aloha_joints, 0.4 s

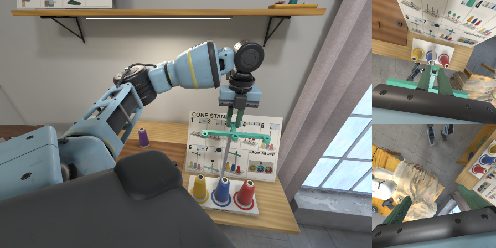R joints 127 33 -74 96 -65 115 -108, 401 -160 498, 0 0 -100, 0 100 0, 110. L joints 111 53 -80 95 96 -105 -91, 480 316 347, 0 0 -100, 71 -71 0, 17. Torso joints 495. Base. Head 53 34. Camera 98 70 637, 50 66 -56, 80 -61 0
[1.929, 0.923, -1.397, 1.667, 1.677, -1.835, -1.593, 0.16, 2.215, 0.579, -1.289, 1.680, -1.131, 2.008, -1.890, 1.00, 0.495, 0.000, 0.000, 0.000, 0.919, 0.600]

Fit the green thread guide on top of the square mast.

[1.888, 0.939, -1.403, 1.694, 1.657, -1.797, -1.587, 0.00, 2.215, 0.578, -1.289, 1.679, -1.131, 2.008, -1.890, 1.00, 0.495, 0.000, 0.000, 0.000, 0.919, 0.601]
